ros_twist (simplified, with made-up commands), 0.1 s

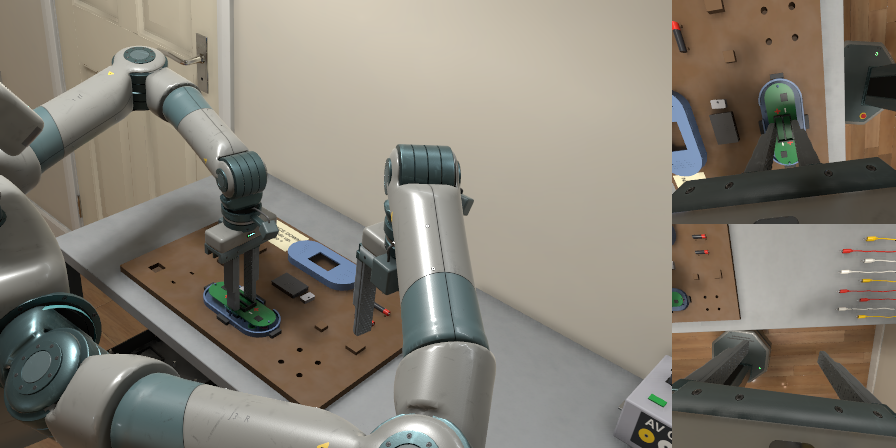R 443 -367 278, 0 0 -100, 0 -100 0, 128. L 483 92 46, 0 0 -100, -98 -19 0, 29. Base. Camera -91 -901 945, 52 66 -54, 81 -58 6

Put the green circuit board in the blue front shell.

right_twist: {linear: {x: 0.000, y: 0.000, z: 0.000}, angular: {x: 0.00, y: 0.00, z: 0.00}}
right_gripper: {position: 0.128}
left_twist: {linear: {x: 0.000, y: 0.000, z: 0.000}, angular: {x: 0.00, y: 0.00, z: 0.00}}
left_gripper: {position: 0.044}
cmd_vel: {linear: {x: 0.000, y: 0.000}, angular: {z: 0.00}}
